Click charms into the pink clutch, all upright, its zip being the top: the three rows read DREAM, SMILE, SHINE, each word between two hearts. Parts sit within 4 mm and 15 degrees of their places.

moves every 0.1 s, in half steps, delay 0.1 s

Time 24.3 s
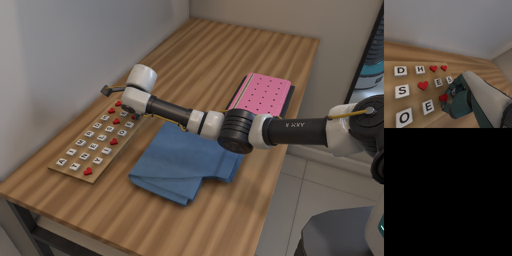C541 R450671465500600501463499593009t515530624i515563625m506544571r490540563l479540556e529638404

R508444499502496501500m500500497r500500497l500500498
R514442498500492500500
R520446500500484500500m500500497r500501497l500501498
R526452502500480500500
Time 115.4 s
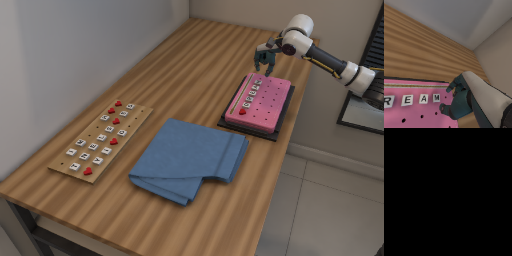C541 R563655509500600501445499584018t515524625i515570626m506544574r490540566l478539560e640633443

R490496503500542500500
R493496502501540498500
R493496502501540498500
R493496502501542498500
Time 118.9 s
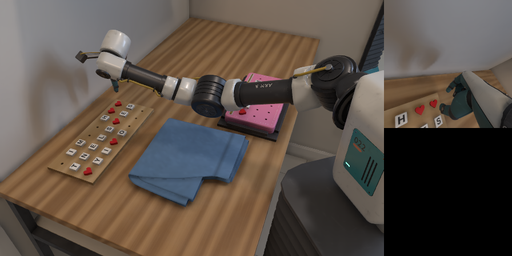C541 R430655484500600501463499593018t515524625i515570626m506544574r490540566l478539560e513631433

hold
hold
hold
hold
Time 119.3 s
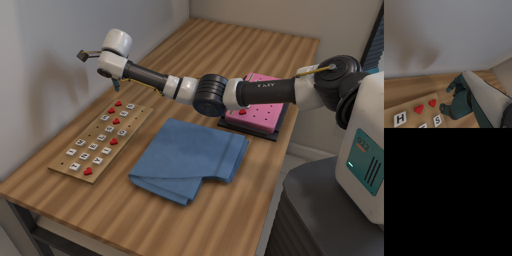C541 R431655485500600501463499593018t515524625i515570626m506544574r490540566l478539560e513631433

hold
hold
R506514499
R506534499
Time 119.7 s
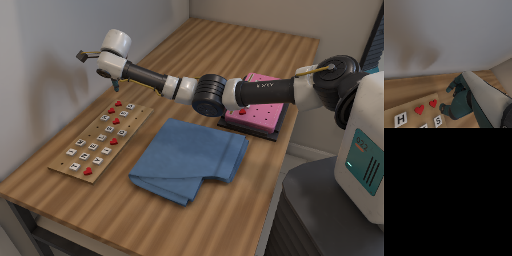C541 R431655485500600501463499593018t515524625i515570626m506544574r490540566l478539560e513631433

R506548499
R504548498
R504548498
R505546496
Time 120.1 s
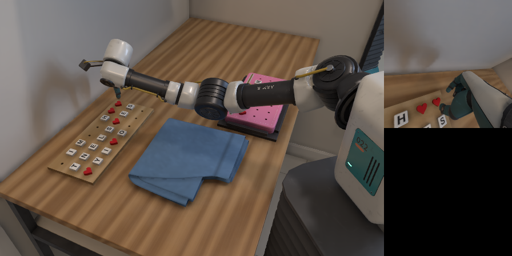C541 R431663485500600501463499593018t515524625i515570626m506544574r490540566l478539560e515634433

R504538498
R504528498
R503514500
R504504498
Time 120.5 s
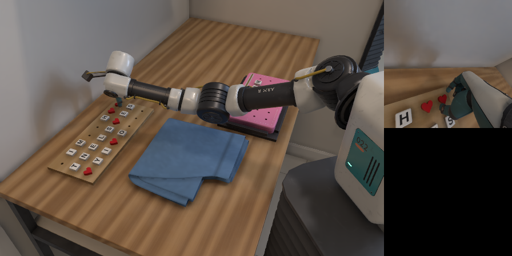C541 R431672485500600501463499593018t515524625i515570626m506544574r490540566l478539560e516637432

R504500498
hold
Rt499500499
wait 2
R504498498t500504500i501493500
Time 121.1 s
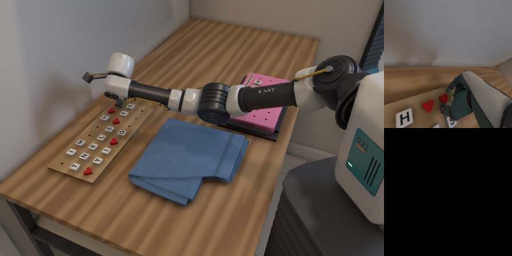C541 R431673485500600501463499593018t515524624i515570626m506544574r490540566l478539560e516637432

R504496498i500494500
Ri500493499
R504496498t500504500i501492499
hold
Rt500499500i500499500
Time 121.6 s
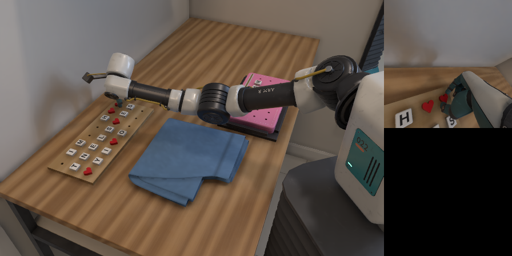C541 R431673485500600501463499593011t515528624i515563626m506544574r490540566l478539560e516637432

Rt500504499i500496499m500500499r500500499l501500499
R504494498t501508498i501493498m500500497r500500497l501500497
R504486498
R503478500t501509498i501491497m500500497r500500497l501500497
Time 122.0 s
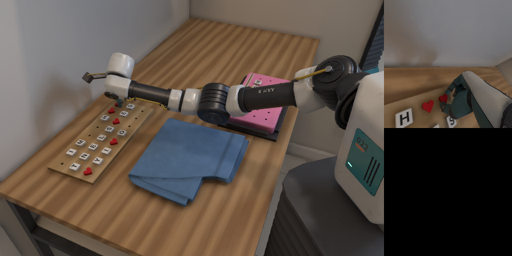C541 R431673485500600501463499593010t515528624i515562626m506544573r490540565l479539559e516637432

R503462500m500500497r500500497l501501497
R504452498i501492498m500500497
R506444499499496502500m500500497r500500497l500500498
R507444500500490500500m500500497r500500497l500500498
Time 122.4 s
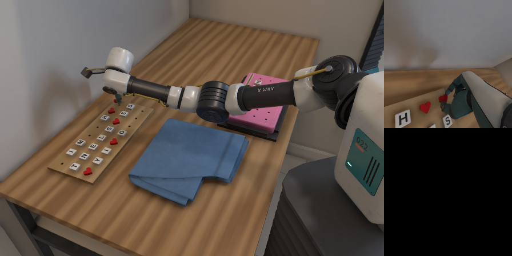C541 R431666485500600501463499593010t515528624i515562625m506544569r490540561l479540555e515635433

R507446500500480500500
R507454500500474500500m500500497r500501498l500501498
R509464504500470500500
R510474503500468500500
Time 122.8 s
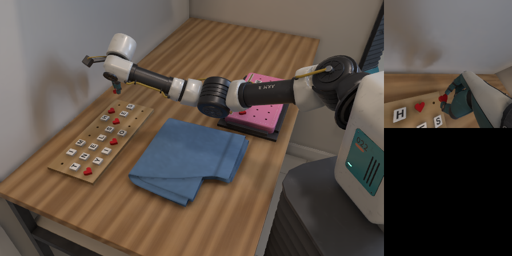C541 R432657485500600501451499587010t515528624i516562625m506544565r491540558l479540552e518634439

R510484503500468500500m500501498r499501499l500501499
R509492502500470500500
R507496500500476500500
R506496499499482502500r500502499l500501499
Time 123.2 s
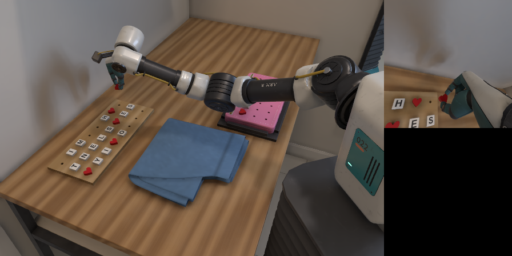C541 R433655486500600501434499575010t515528624i515562625m506545563r490541557l478541551e523635445

hold
hold
hold
hold
B499500499
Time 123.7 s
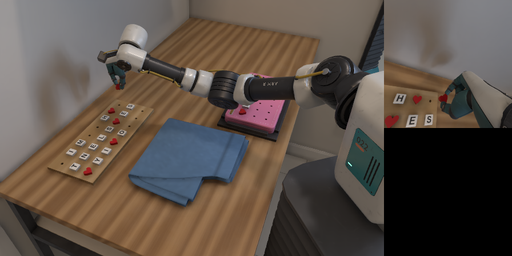C541 R433655486499600501430499571010t515528624i515562625m506545563r490543556l478542551e524635447

B494503494
B485509484
B474515473
B463521462
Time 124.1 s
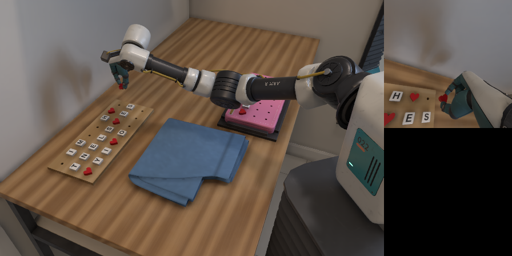C541 R438656489500600500431499572010t515528624i515562625m506545563r490543556l478542551e530635448

B455526453
B450530447
B446532443
B444533440
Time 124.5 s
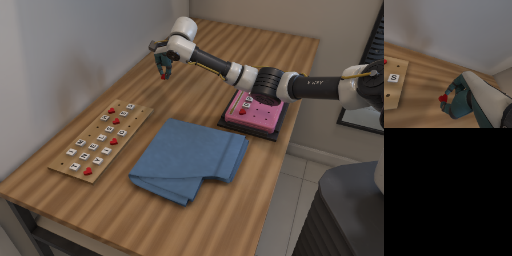C541 R479654504499600501441499581010t515528624i515562625m506545563r490543556l478542551e563635452

B446533441
B449531444
B453528450
B460523457
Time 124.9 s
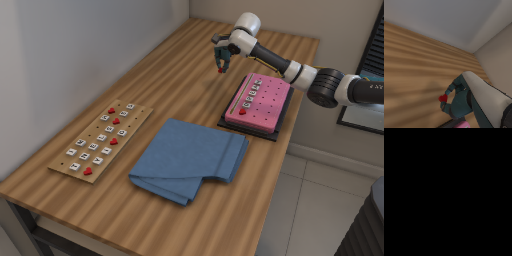C541 R532655515499600501456499590010t515528624i515562625m506545563r490543556l478542551e605635449

B469518467
B480512478
B491505490
hold
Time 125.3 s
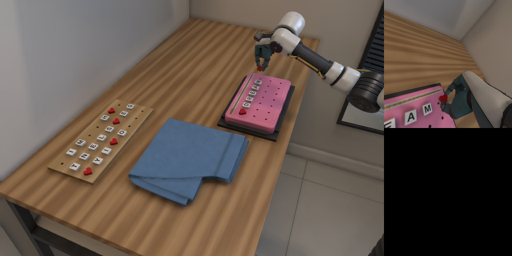C541 R565654518499600501466499594010t515528624i515562625m506545563r490543556l478542551e630635444

hold
hold
hold
hold
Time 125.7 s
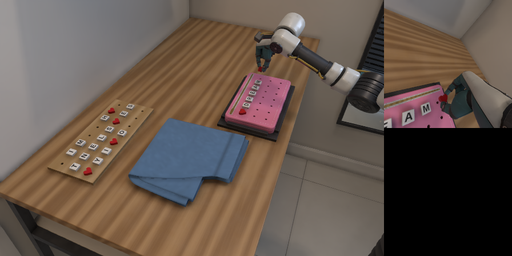C541 R564655519500600501466499594010t515528624i515562625m506545563r490543556l478542551e631635444

hold
hold
hold
hold
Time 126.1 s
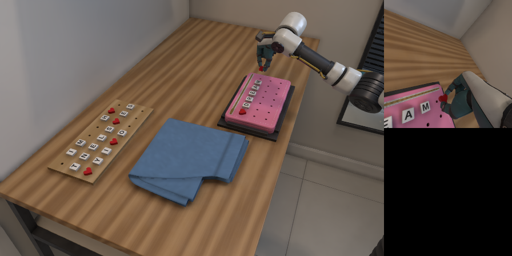C541 R565655518499600501466499594010t515528624i515562625m506545563r490543556l478542551e631635444

hold
R503518500501502498500
R503540502
R503542500
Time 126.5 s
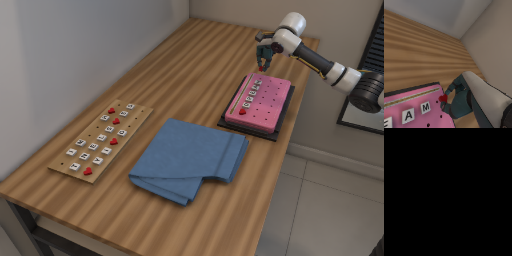C541 R565656518500600501466499594010t515528624i515562625m506545563r490543556l478542551e631635444

R503522500
R502506497
hold
hold
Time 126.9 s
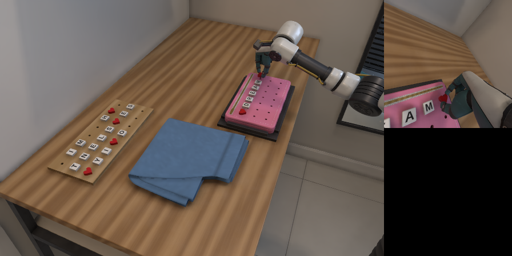C541 R565662519500600501467499594010t515528624i515562625m506545563r490543556l478542551e631638443

hold
R502498497
R502502497
R502504497
R502506497t502509498
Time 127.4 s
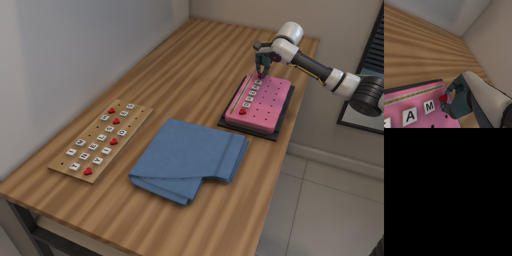C541 R565663519500600501467499594010t515528624i515562625m506545563r490543556l478542551e631638443

R504506498
R504504498
hold
hold
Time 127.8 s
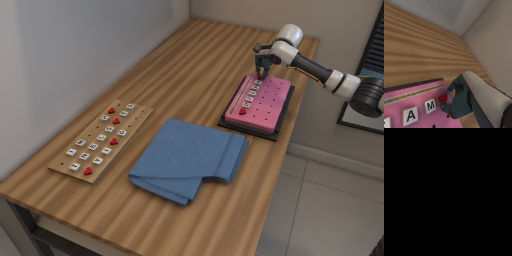C541 R565665519500600501467499594010t516529624i515562626m506545563r490543556l478542551e632638443

Rt501506499i501494498
Rt500502500i500498500
Rt500499500i500501500
Rt500497500i500503500
Rt500495500i500505500
Rt500495500i500507500m500499505r500498504l500498504
Rt499498500m500499504r500499504l500499503
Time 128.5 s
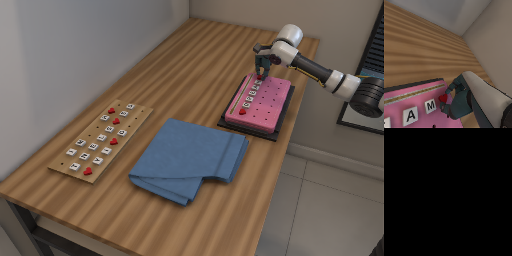C541 R565665519500600501467499594016t516525624i515567626m506545563r490543556l478542551e632638443

Ri500502500m500500506r500498507l501498506
R502494497m500500506r500500504
R502484497m500500506r500500503l500500503
R502472494m500499504r500500502l500500502
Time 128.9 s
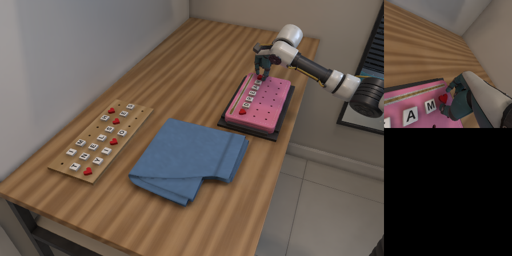C541 R565665519500600501467499594019t515523624i515570626m506544571r490541563l479539557e632638443

R509470482m500500502r500500502l500500502
R514480468m500500501
R517494463r500499501
R515500469r500499501
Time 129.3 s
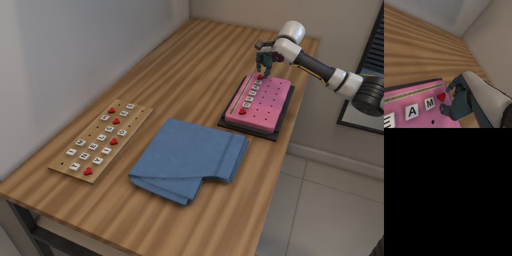C541 R566661516500600502467499594018t515523624i515570626m506543573r490541565l478540559e635639444

R508502479
Rr500500501
hold
hold
